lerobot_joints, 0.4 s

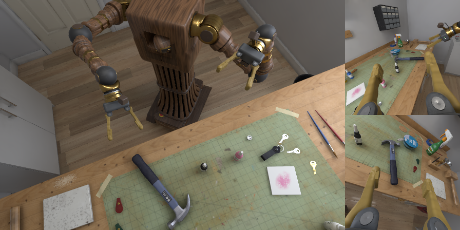R joints 109 5 88 69 79 45 18, 636 126 199, 63 54 -55, 74 -64 23, 100. L joints 8 54 -116 138 87 81 19, 335 421 286, 97 -23 -8, -22 -97 13, 100. Torso joints 312. Camera 754 441 861, -33 -25 -91, -41 91 -10
{"right_j1.pos": 108.7, "right_j2.pos": 5.3, "right_j3.pos": 88.0, "right_j4.pos": 68.5, "right_j5.pos": 78.8, "right_j6.pos": 45.3, "right_j7.pos": 18.0, "right_grip.pos": 100, "left_j1.pos": 8.4, "left_j2.pos": 54.1, "left_j3.pos": -115.6, "left_j4.pos": 137.9, "left_j5.pos": 86.7, "left_j6.pos": 81.4, "left_j7.pos": 18.8, "left_grip.pos": 100, "t1.pos": 312.3}

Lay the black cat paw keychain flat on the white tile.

{"right_j1.pos": 103.7, "right_j2.pos": -5.8, "right_j3.pos": 96.1, "right_j4.pos": 57.1, "right_j5.pos": 88.9, "right_j6.pos": 55.1, "right_j7.pos": 11.1, "right_grip.pos": 100, "left_j1.pos": 8.4, "left_j2.pos": 54.1, "left_j3.pos": -115.7, "left_j4.pos": 137.8, "left_j5.pos": 86.8, "left_j6.pos": 81.4, "left_j7.pos": 18.7, "left_grip.pos": 100, "t1.pos": 312.2}
